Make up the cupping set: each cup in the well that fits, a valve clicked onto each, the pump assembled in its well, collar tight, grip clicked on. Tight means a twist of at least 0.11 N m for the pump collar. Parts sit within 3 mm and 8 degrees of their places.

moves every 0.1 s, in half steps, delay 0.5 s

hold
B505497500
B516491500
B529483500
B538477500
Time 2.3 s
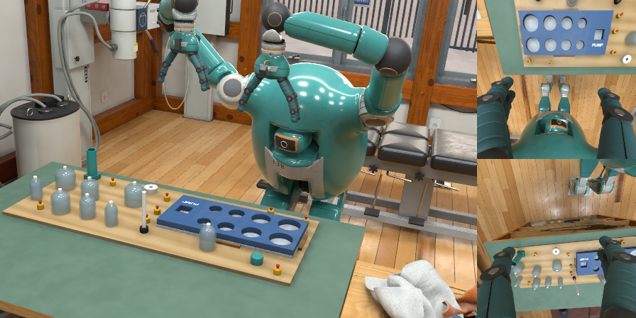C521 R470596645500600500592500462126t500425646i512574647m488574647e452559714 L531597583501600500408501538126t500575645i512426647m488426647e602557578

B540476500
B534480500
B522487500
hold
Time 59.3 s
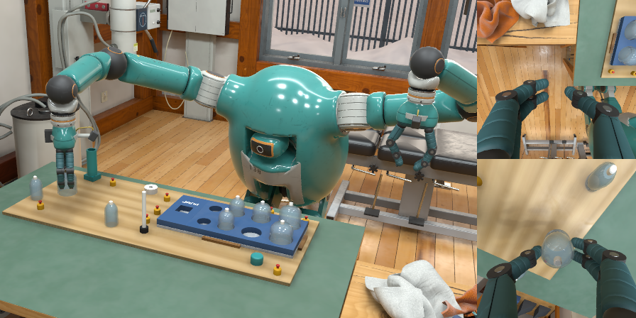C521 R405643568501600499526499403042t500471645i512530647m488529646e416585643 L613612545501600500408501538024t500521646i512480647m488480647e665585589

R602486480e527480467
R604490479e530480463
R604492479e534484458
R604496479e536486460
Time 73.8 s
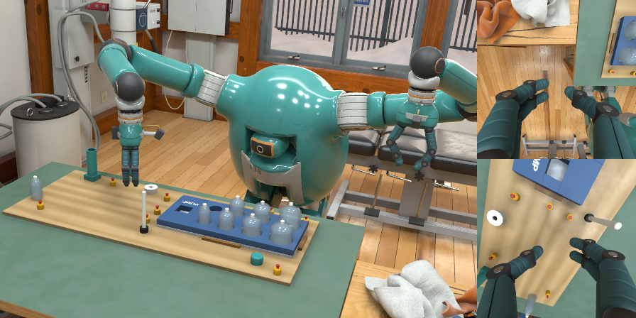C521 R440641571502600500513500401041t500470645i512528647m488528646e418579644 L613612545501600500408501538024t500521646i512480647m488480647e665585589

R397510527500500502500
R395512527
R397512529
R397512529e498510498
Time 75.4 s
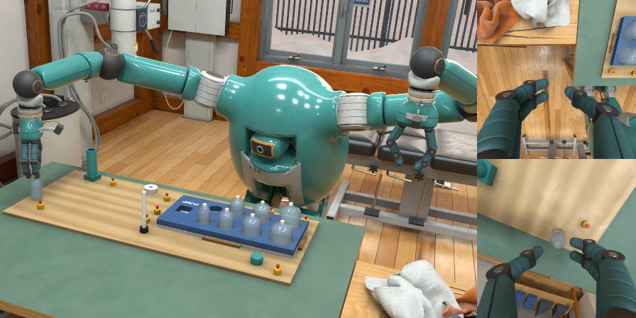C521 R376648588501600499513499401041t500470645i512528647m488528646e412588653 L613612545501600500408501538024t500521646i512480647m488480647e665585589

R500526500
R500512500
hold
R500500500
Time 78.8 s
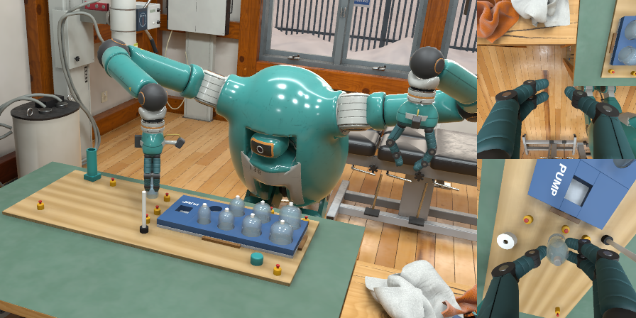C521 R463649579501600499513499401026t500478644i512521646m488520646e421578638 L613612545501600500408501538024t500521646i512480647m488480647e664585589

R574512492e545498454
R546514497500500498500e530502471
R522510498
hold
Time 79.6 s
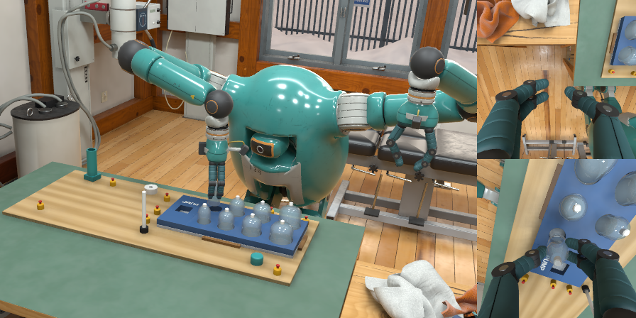C521 R500651575501600499513499401026t500478644i512521646m488520646e440574616 L613612545501600500408501538024t500521646i512480647m488480647e665585589

R498522500
R500524500
R500524500
R500522500
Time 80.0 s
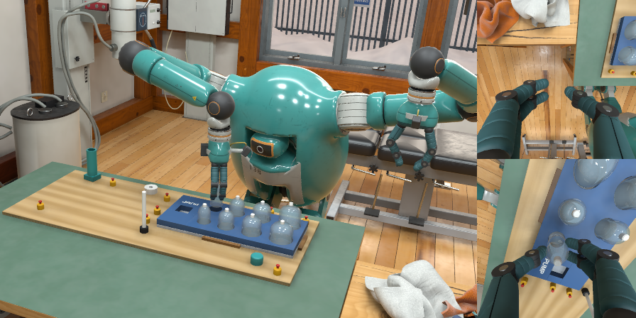C521 R500652575501600499513499401026t500478644i512521646m488520646e439575616 L613612545501600500408501538024t500521646i512480647m488480647e665585589

hold
R500504500
hold
hold
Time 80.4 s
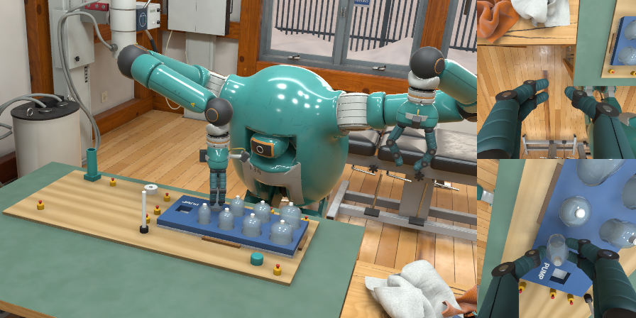C521 R500656575502600500513500401026t500478644i512521646m488520646e439578615 L613612545501600500408501538024t500521646i512480647m488480647e665585589

Rt500508498i500492498m500494499
Rt500503499i500497499m500498499
Rt500499500i500501500m500501500
Rt500498500i500502500m500502500
Rt500497500i500503500m500503500
Rt500496500i500504500m500504500
Rt500487500i500513500m500513500
Rt500485501i500516500m500516501
Rt500487501
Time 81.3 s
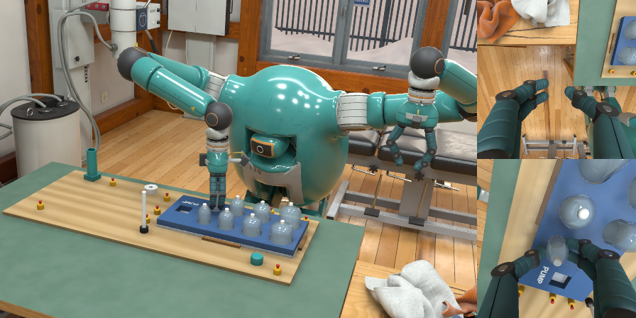C521 R500658575502600500513500401029t500476645i512523646m488522646e439578614 L613612545501600500408501538024t500521646i512480647m488480647e665585589

Rm500508500
hold
Rm500502500
R500496500
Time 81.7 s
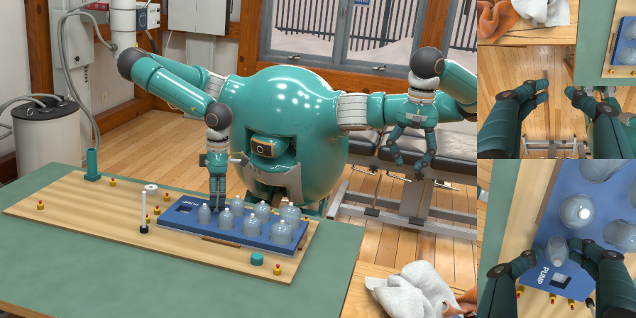C521 R500658575502600500513500401050t500466645i512533647m488532646e439579614 L613612545501600500408501538024t500521646i512480647m488480647e665585589

R508476499498498500500
R519456495496496501500
R543448491492488503500e533466491
R568450485486482504500e551464480
R590462481485478505500e568470469
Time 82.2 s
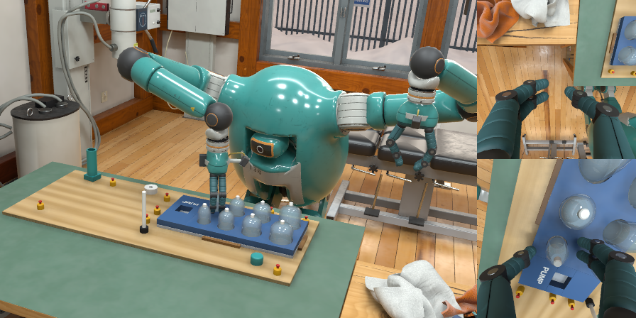C521 R500658575502600500513500401064t500459646i512540646m488540647e439578614 L613612545501600500408501538024t500521646i512480647m488480647e665585589

R600474480483476505500e579478463
R604484479481474505500e585484464
R606490477481474507500e592486467
R606494477481474507500e597490472
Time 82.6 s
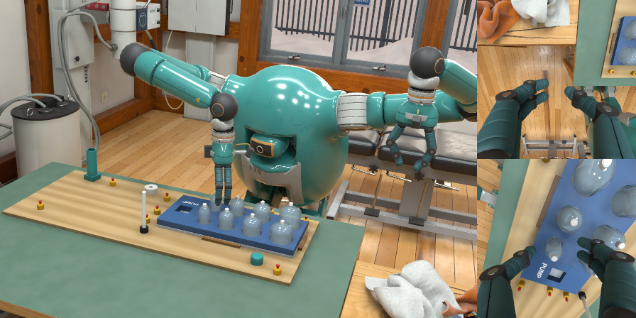C521 R506649574501600495519495402064t500459646i512540646m488540647e445572612 L613612545501600500408501538024t500521646i512480647m488480647e665585589

R600496480481476509500e594492479
R575504486485482506500e575498486
R549506490490488504500
R523506494494494503500
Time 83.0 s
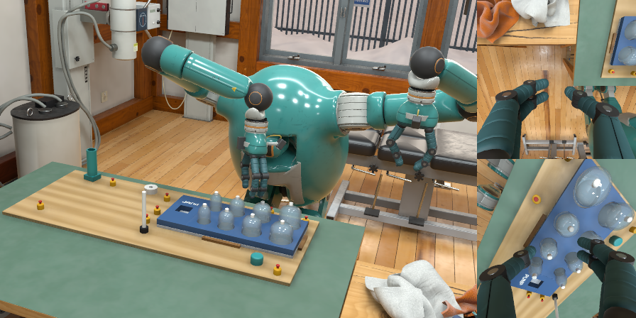C521 R525644569499599484535485407064t500459646i512540646m488540647e459569606 L613612545501600500408501538024t500521646i512480647m488480647e665585589

hold
hold
hold
R498514498500498498500
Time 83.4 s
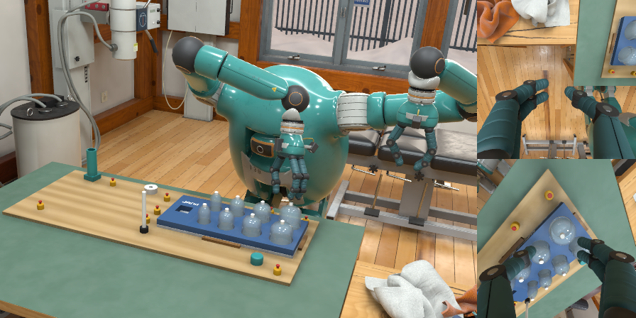C521 R547644564497596471552477418064t500459646i512540646m488540647e481568601 L613612545501600500408501538024t500521646i512480647m488480647e665585589

R495530495499498496500
R496544488
R497548484
R500540486
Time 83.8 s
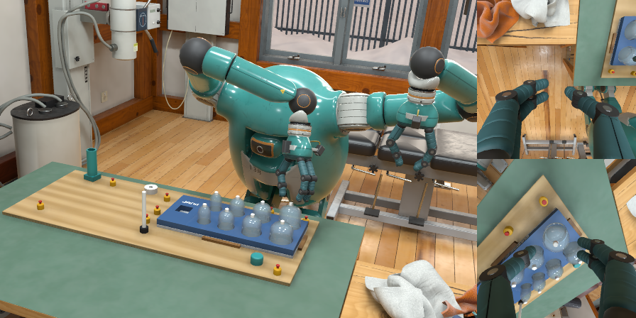C521 R549644564496595469553476419064t500459646i512540646m488540647e482568601 L613612545501600500408501538024t500521646i512480647m488480647e665585589

R499526492
R499512496
hold
hold
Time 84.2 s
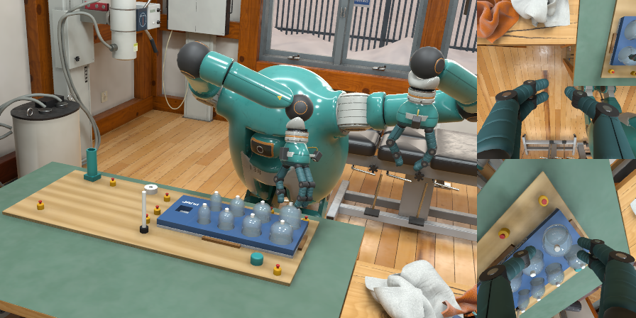C521 R548651562498595469554475420064t500459646i512540646m488540647e481573598 L613612545501600500408501538024t500521646i512480647m488480647e665585589

hold
Rt500508500i500492500m500492500
Rt500502500i500499500m500499500
Rt500506499i500495500m500495500
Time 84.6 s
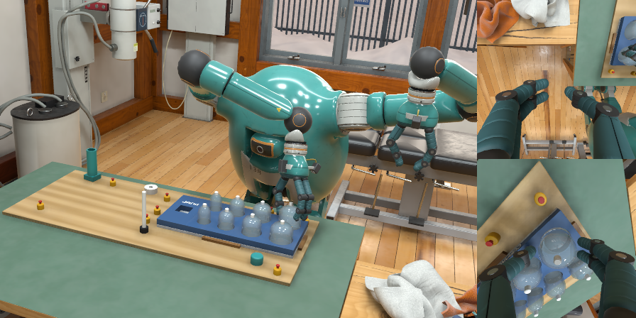C521 R548656560498595469554475419064t500459646i512540646m488540647e482575597 L613612545501600500408501538024t500521646i512480647m488480647e665585589

Rt500505500i500495500m500495500
Rt500505500i500495500
Rt500499500i500499500m500495500
Rt500503499i500498499m500498499
Rt500509498i500494499m500495499
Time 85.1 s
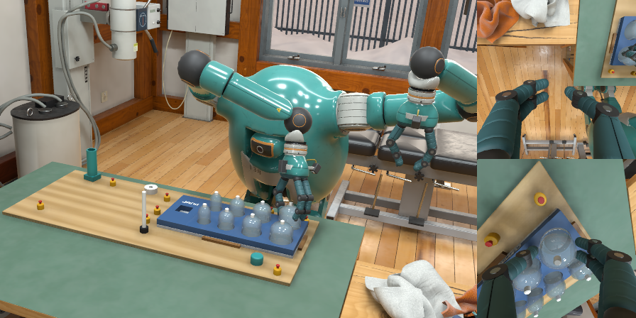C521 R548656560498595469554474419057t500463646i512537646m488537647e481575597 L613612545501600500408501538024t500521646i512480647m488480647e665585589

Rt500515497i500491498m500492498
Rt500515497i500490499m500490498
R500498498504500499500i500489498
R500494498508500499500m500489498
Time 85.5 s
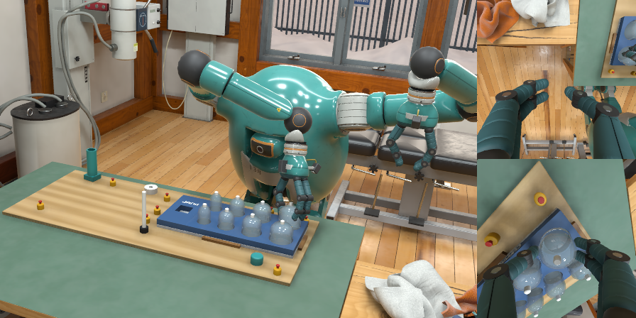C521 R548656560498595469554474420053t500464646i512534646m488533647e481575597 L613612545501600500408501538024t500521646i512480647m488480647e665585589

R499488496514500500500
R499484492520500499500
R500484490528500498500
R498486490530500497500e505518493
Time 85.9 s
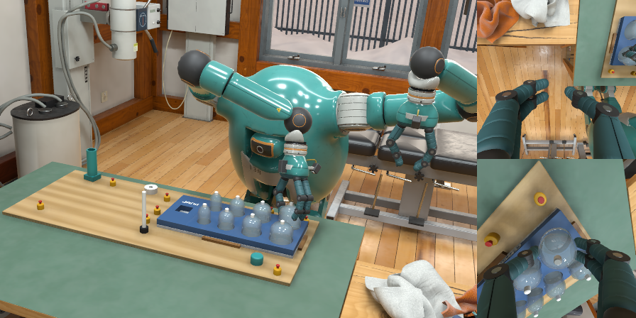C521 R548656560498595470554475419050t500466645i512534646m488533646e481575597 L613612545501600500408501538024t500521646i512480647m488480647e665585589

R499488492528500498500
R501492494522500498500
R501498496514500498500
hold
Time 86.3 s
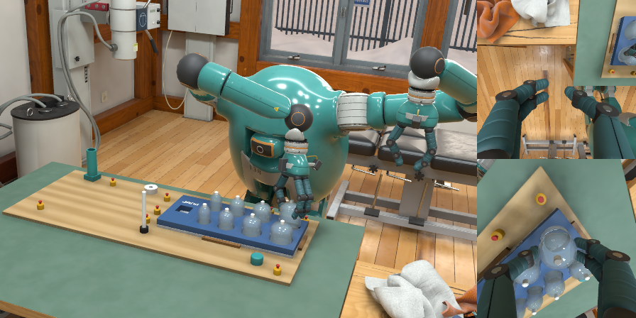C521 R548653559499599484553487416050t500466645i512534646m488533646e481578596 L613612545501600500408501538024t500521646i512480647m488480647e665585589

hold
hold
R498506500502500500500
R498510502504500497500
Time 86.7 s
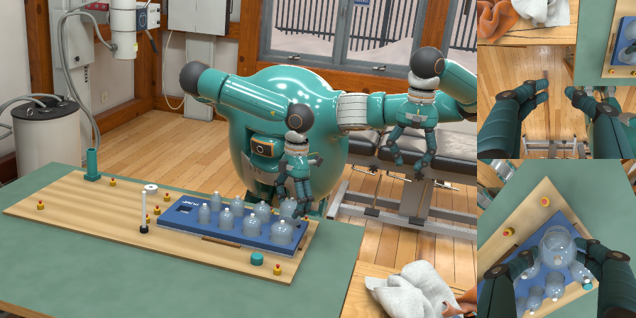C521 R548651558502600501553500415050t500466645i512534646m488533646e483582594 L613612545501600500408501538024t500521646i512480647m488480647e665585589

R498508502
R500502500
hold
hold
R500508500
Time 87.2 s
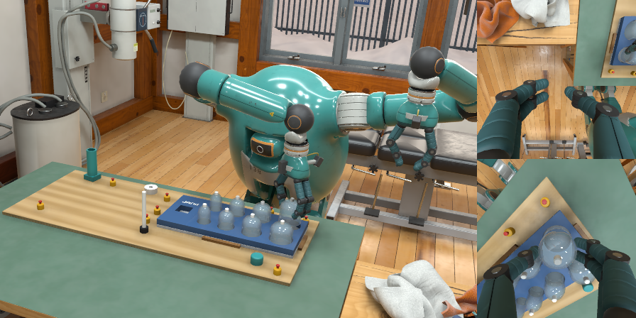C521 R547652558502600502553501415050t500466645i512534646m488533646e482583594 L613612545501600500408501538024t500521646i512480647m488480647e665585589

R500516498
R500520498
R500518500
R500514500
R500510500
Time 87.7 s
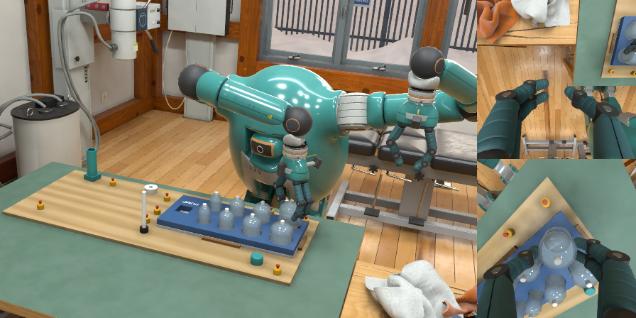C521 R548653558503600502553500415050t500466645i512534646m488533646e482584594 L613612545501600500408501538024t500521646i512480647m488480647e665585589

R500506500
hold
hold
R500502500502498500500t500507499i500494500m500495500
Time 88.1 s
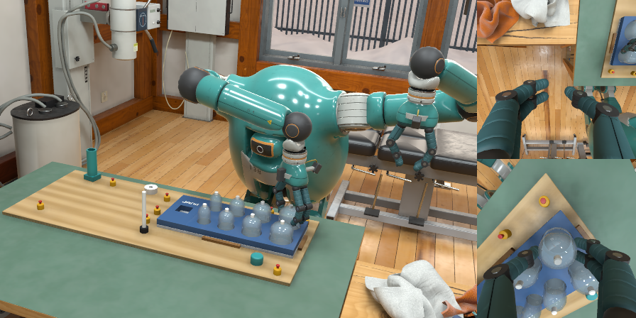C521 R547656558503600503553501415050t500466645i512534646m488533646e482586593 L613612545501600500408501538024t500521646i512480647m488480647e665585589

Rt500499500i500499500m500499500
R500502500500500500500t500498500i500501500m500502500
Rt500497500i500503500m500503500
Rt500497500i500504500m500504500
Rt500494500i500506500m500505500
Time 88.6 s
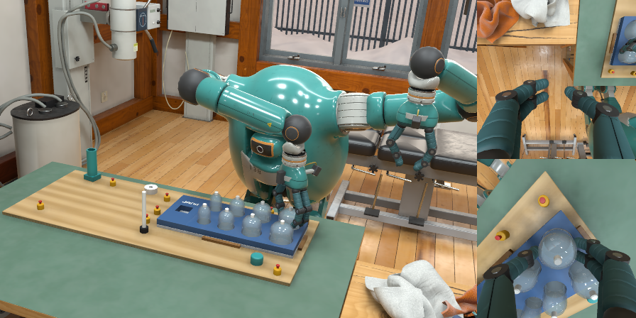C521 R547658558503600502553501415050t500466645i512534646m488533646e482586593 L613612545501600500408501538024t500521646i512480647m488480647e665585589

Rt500495500i500504500
Rm500503500
hold
hold
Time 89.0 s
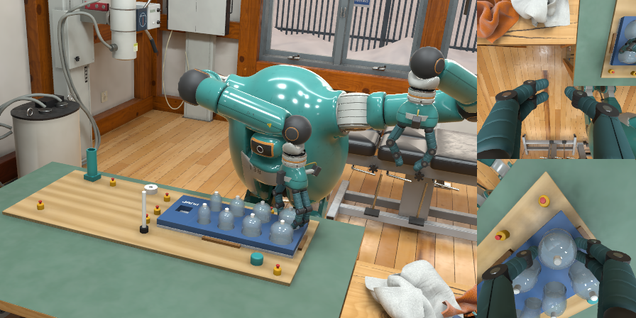C521 R547658558503600503554501416054t500464645i512535646m488535647e482587593 L613612545501600500408501538024t500521646i512480647m488480647e665585589

R502486502500498500500
R505464503500496500500e505478505
R509456509500488500500e507472507
R517464518500478500500
R522480525498470500500
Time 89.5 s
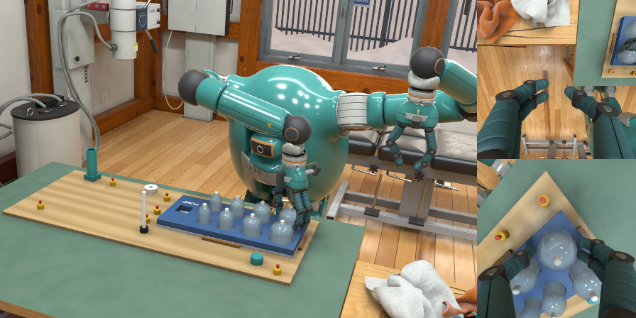C521 R547658558503600503554501416065t500458645i512540646m488540647e482587593 L613612545501600500408501538024t500521646i512480647m488480647e665585589

R525498528498464500500
R527510528498464502500
R527518528498464502500
R525524528500464500500
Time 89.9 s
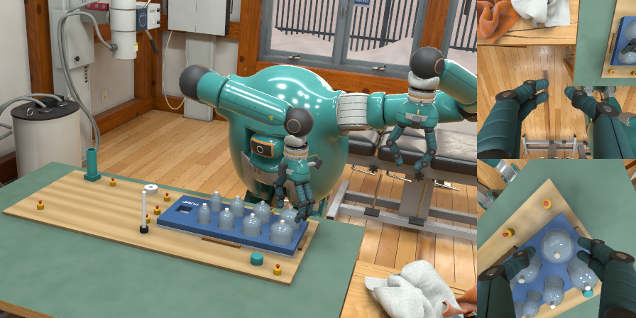C521 R549651559503600503559501419065t500458645i512540646m488540647e484582594 L613612545501600500408501538024t500521646i512480647m488480647e665585589

R525526528500464500500e516510497
R522528523498470500500
R517530518498478500500
R508522509500488500500
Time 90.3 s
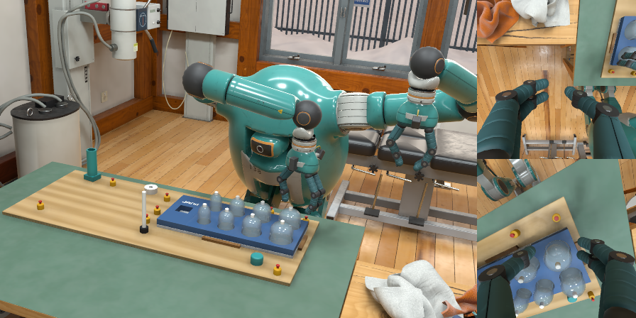C521 R555651565501600502578500438065t500458645i512540646m488540647e487583594 L613612545501600500408501538024t500521646i512480647m488480647e665585589

R503510504
hold
hold
hold
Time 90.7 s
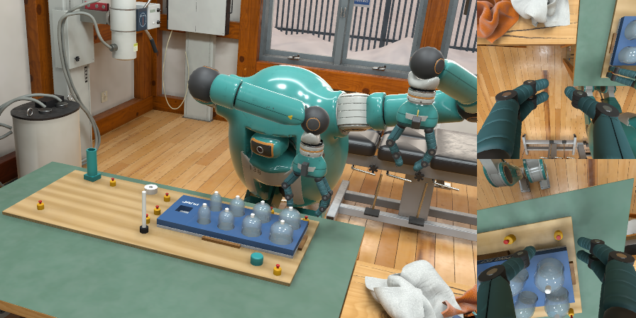C521 R559657571501600501591500458065t500458645i512540646m488540647e490586593 L613612545501600500408501538024t500521646i512480647m488480647e664585589

R500514500t500509500i500492500m500492500
R498526500t500512500i500488500m500488500
R498526500t500512500i500488500m500488500
R500520500t500511500i500489500m500489500
R500512500t500509498i500493499m500493499
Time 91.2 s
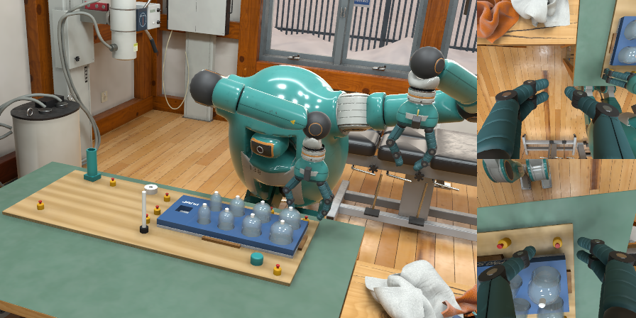C521 R560659572501600501592500462065t500458645i512540646m488540647e490587593 L613612545501600500408501538024t500521646i512480647m488480647e664585589

Rt500502500i500498500m500497500
Rt500507498i500494499m500494499
R500500500t500517494i500487496m500486496
Rt500501500i500499500m500499500
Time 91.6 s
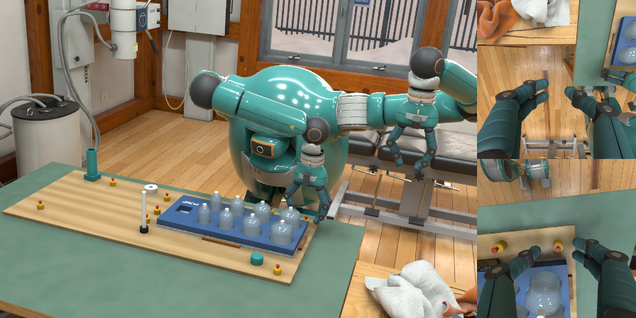C521 R560663572501600501592500461045t500468645i512531647m488531647e490589592 L613612545501600500408501538024t500521646i512480647m488480647e664585589

Rt500497502i500500501m500500501
Rt500497504i500500502m500500502
Rt500501502i500498501
Rt500503501i500496501m500496501
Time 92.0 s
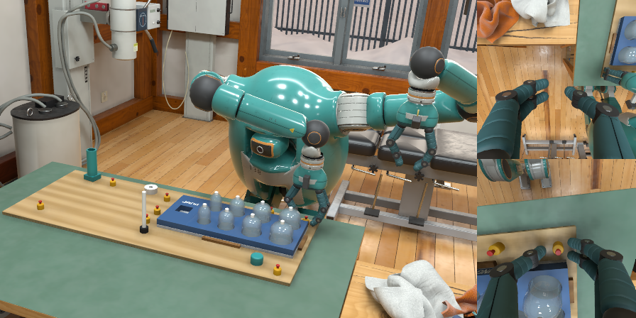C521 R560665572501600501592500461028t500478644i512523646m488523646e490590592 L613612545501600500408501538024t500521646i512480647m488480647e664585589

Rt500505500i500496500m500496500
Rt500505500i500495500m500495500
Rt500505500i500495500m500494500
Rt500504500i500495500m500495500
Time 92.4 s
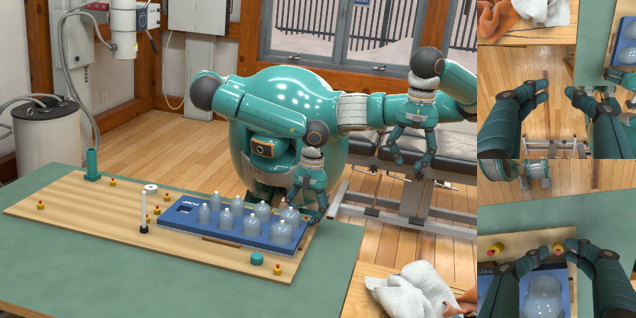C521 R560665572501600501592500461022t500480645i512520646m488519646e490590592 L613612545501600500408501538024t500521646i512480647m488480647e664585589

Rt500501500i500499500m500499500
Rt500504498i500498499m500497498
Rt500508496i500496498m500495497
R500498500t500510495i500494497m500493497
